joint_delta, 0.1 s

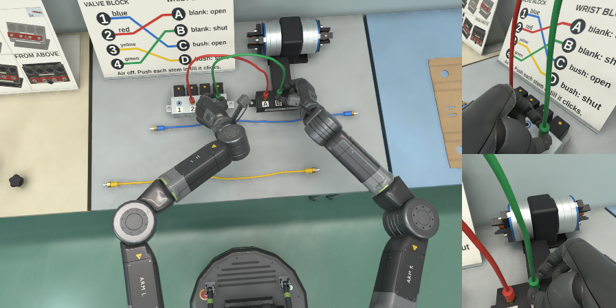R joints 82 31 -76 74 48 -51 93, 719 -120 928, 29 56 -78, 88 -47 -1, 2, tips 15 36 123, 16 60 125, 7 45 62, -10 43 55, -22 42 51. L joints 95 12 -100 68 38 -76 143, 718 67 927, 58 -26 -77, -47 -88 -5, 3, tips 16 -34 124, 16 -58 126, 7 -45 62, -10 -43 56, -22 -42 51. Torso joints 238. Base. Camera 322 61 1949, 22 -2 -98, -7 -100 0

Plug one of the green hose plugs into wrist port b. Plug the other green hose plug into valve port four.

R500499500499500500500498t503522491i504478490m500500500r500500500l501500501 L499499500499500500500497t500477491i504523490r500500500l500500500 B500500500
